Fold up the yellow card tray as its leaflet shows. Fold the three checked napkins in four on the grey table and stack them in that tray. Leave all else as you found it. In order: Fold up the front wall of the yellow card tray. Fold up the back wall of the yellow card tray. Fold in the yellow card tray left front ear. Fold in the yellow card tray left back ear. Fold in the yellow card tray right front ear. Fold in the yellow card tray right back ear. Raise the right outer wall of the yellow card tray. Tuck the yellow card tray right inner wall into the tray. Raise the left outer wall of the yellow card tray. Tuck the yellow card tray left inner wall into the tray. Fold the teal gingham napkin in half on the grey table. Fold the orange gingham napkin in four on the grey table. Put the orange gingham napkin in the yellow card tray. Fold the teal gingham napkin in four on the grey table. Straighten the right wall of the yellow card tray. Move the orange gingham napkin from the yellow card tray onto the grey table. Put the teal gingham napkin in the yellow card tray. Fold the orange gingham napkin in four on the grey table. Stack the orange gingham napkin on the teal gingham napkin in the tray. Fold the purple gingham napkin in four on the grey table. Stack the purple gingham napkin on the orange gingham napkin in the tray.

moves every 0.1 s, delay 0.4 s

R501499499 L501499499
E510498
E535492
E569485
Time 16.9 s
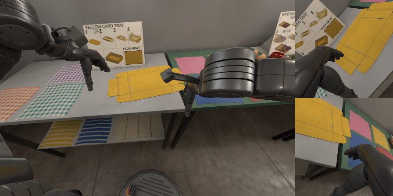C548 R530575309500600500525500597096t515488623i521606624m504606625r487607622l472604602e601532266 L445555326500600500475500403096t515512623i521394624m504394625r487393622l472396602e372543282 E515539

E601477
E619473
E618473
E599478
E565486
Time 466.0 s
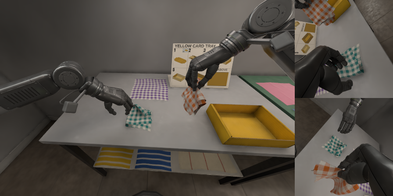C541 R539553323500600500401500511000t515538625i522551626m501552626r488547621l472549609e607545274 L464582318499599513401500488038t515480624i521427625m504427625r487426622l472424609e374547274 E503532

hold
hold
hold
hold
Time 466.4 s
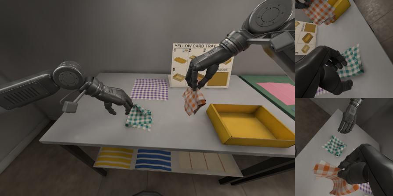C541 R539553323500600500401500511000t515538625i522551626m501552626r488547621l472549609e607545274 L464582318499599513401500488038t515480624i521427625m504427625r487426622l472424609e374547274 E503532

hold
hold
hold
hold
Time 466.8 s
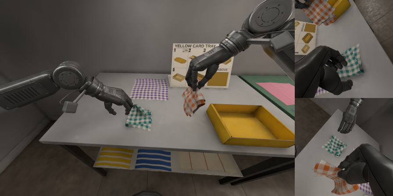C541 R539553323500600500401500511000t515538625i522551626m501552626r488547621l472549609e607545274 L464582318499599513401500488038t515480624i521427625m504427625r487426622l472424609e374547274 E503532

hold
hold
hold
hold
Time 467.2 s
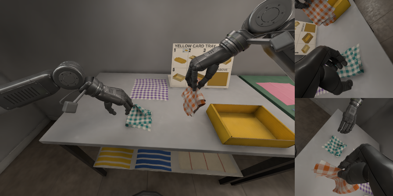C541 R539553323500600500401500511000t515538625i522551626m501552626r488547621l472549609e607545274 L464582318499599513401500488038t515480624i521427625m504427625r487426622l472424609e374547274 E503532

hold
hold
E496500
E476502
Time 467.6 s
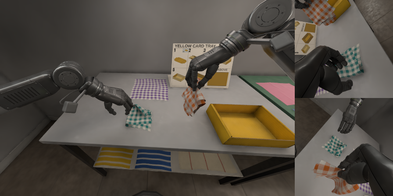C541 R539553323500600500401500511000t515538625i522551626m501552626r488547621l472549609e607545274 L464582318499599513401500488038t515480624i521427625m504427625r487426622l472424609e374547274 E503532

E448505
E425507
E421508
E441506
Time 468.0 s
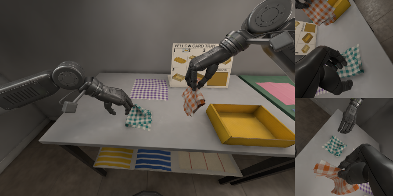C541 R538553323500600500400500510000t515538625i522551626m501552626r488547621l472549609e606545275 L463582318498599513401500487038t515480624i521427625m504427625r487426622l472424609e374547273 E503532

hold
hold
hold
hold
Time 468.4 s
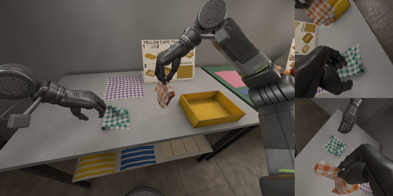C542 R514553331500600500401500486000t515538625i522551626m501552626r488547621l472549609e591544301 L442582308495599512407500464038t515480624i521427625m504427625r487426622l472424609e365547243 E489533

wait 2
R505498500500499500500
R511497501
R518495503500498500500
R522495504500497500500
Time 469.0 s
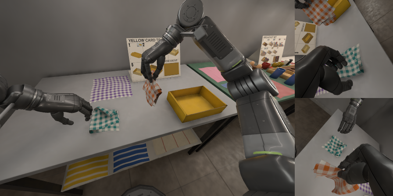C543 R501553333500600500403500475000t515538625i522551626m501552626r488547621l472549609e582544312 L432582302494599512411500454038t515480624i521427625m504427625r487426622l472424609e364547229 E482534

R525494505500496500500
R527494505500496500500
R528493505500496500500
R528495505500496500500
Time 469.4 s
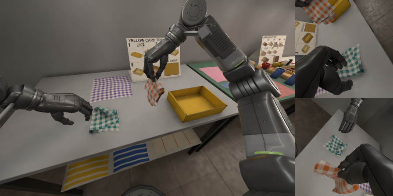C543 R505552334500600500404500473000t515538625i522551626m501552626r488547621l472549609e583545311 L432582302494599512411500454038t515480624i521427625m504427625r487426622l472424609e364547229 E482534

R527497505500496500500
R528499506500496499500e510499494
R528500506500497499500
R528500506500497500500
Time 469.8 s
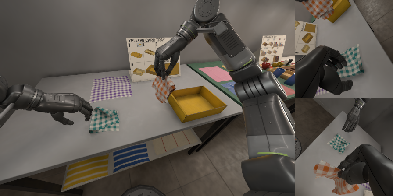C543 R514550336500600500405500469000t515538625i522551626m501552626r488547621l472549609e587545309 L432582302494599512411500454038t515480624i521427625m504427625r487426622l472424609e364547229 E482534

R527501506500496500500
R527502506500496499500
R527503505500496499500
R526505505500496500500
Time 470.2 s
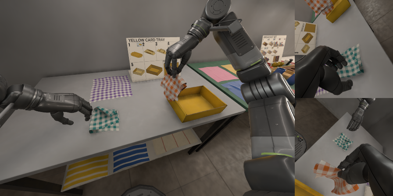C543 R526549339500600500407500463000t515538625i522551626m501552626r488547621l472549609e591545306 L432582302494599512411500454038t515480624i521427625m504427625r487426622l472424609e364547229 E482534

R521512504500497500500
R515520503500498500500
R509525502500498499500e510510492
R506526501501498500500
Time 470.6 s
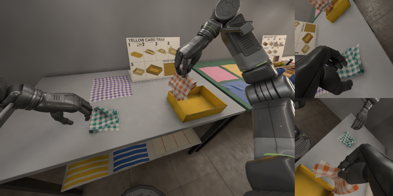C543 R537550341500600500409500459000t515538625i522551626m501552626r488547621l472549609e594546305 L432582302494599512411500454038t515480624i521427625m504427625r487426622l472424609e364547229 E482534

R506526501501497500500
R508527501500496500500
R511524503500492500500
R514522505500489500500
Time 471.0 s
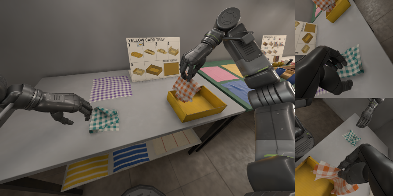C543 R544558343500600499411500455000t515538625i522551626m501552626r488547621l472549609e598549302 L432582302494599512411500454038t515480624i521427625m504427625r487426622l472424609e364547229 E482534

R517519506500487500500
R519519505500487500500e499500501
R520518505500493500500e504497497
R520517505500500499500e507499494
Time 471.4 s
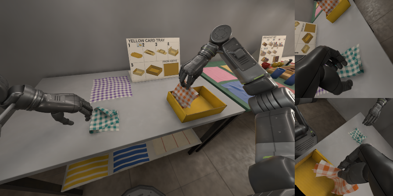C543 R547569345500600500414500450000t515538625i522551626m501552626r488547621l472549609e600554301 L432582302494599512411500454038t515480624i521427625m504427625r487426622l472424609e364547229 E482534

R519516504500504499500e508503493
R518515503500504500500
R515512502
R511508502501502500500
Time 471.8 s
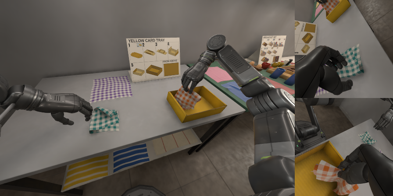C543 R555577347500600500422499437000t514538625i522551626m501552626r488547621l472549609e600554300 L432582302494599512411500454038t515480624i521427625m504427625r487426622l472424609e364547229 E482534

R505504501
hold
hold
hold
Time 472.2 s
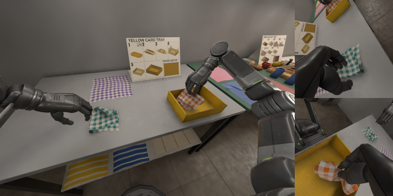C543 R562584349500600499420499441000t514538625i522551626m501552626r488547621l472549609e603555298 L432582302494599512411500454038t515480624i521427625m504427625r487426622l472424609e364547229 E482534

hold
hold
R499498498
hold
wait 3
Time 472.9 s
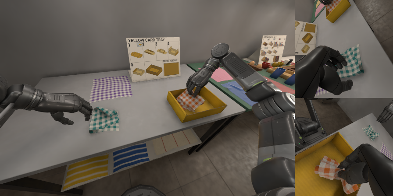C543 R563585349500600500419500441000t514538625i522551626m501552626r488547621l472549609e604556297 L432582302494599512411500454038t515480624i521427625m504427625r487426622l472424609e364547229 E482534

R500499499
R502501499500501500500
R504502500500503500500
R505503500500503500500
R504502499500503500500
R504503499500502500500
R504503499500502500500
